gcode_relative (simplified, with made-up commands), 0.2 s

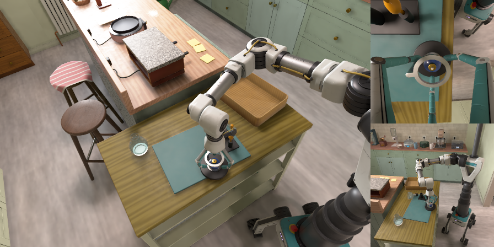R 472 -256 48, 0 0 -100, 19 98 0, 68, tips 0 -40 191, 35 20 190, -35 20 190. Base. Camera 566 226 955, 0 -62 -78, -99 11 -9

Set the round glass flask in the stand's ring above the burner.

G91 G1 X0.3 Y0.3 Z15.3 A0.0 B0.0 C0.0 S83.9
M100 (thumb) 0.0 -9.1 1.3
M100 (index) 7.9 4.8 1.5
M100 (middle) -8.0 5.0 1.3
